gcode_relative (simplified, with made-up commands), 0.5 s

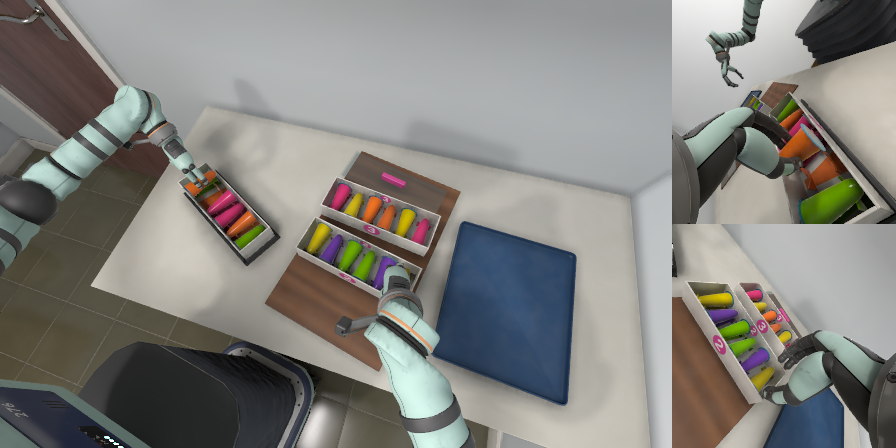R 466 -301 171, -1 0 -100, 98 20 -1, 38, tips 12 14 104, 18 65 105, 3 65 105. L 541 242 111, -5 -13 -99, 30 94 -13, 22, tips 13 -22 104, 18 -56 106, 3 -56 105. Base. Camera 317 -292 760, 36 22 -91, 43 -90 -5

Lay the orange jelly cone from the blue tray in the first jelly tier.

T1 G91 G1 X0.0 Y0.0 Z0.0 A0.0 B0.0 C0.0 S37.7
T2 G91 G1 X0.1 Y-1.1 Z-32.2 A0.7 B1.4 C0.0 S6.9
